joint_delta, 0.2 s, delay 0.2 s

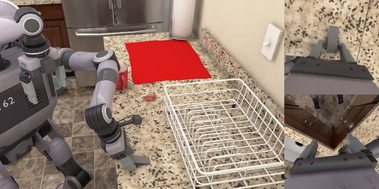R joints 147 3 -106 73 -32 98 -114, 341 7 245, 0 0 -100, 0 100 0, 94. L joints 104 6 -101 64 -96 92 99, 575 89 21, 28 27 -92, 68 -74 -1, 56. Torso joints 282. Camera 931 -332 678, -48 65 -59, 81 58 0

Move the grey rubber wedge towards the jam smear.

L500500500499500500500444
